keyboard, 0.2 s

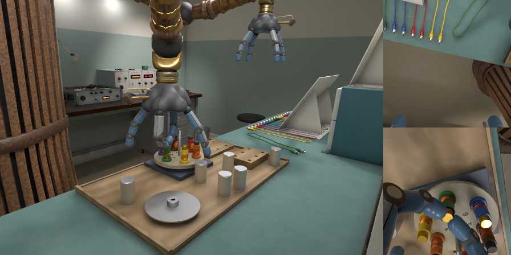R -64 245 682, 0 100 0, 23 0 97, 10, tips 0 -15 162, 115 0 177, 0 15 163, -116 0 177. L 303 -8 1148, 0 100 0, 31 0 -95, 195, tips 0 110 179, 110 0 179, 0 -110 179, -110 0 179. Camera 330, 1 26 96, 100 -3 0

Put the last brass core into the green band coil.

R> x10
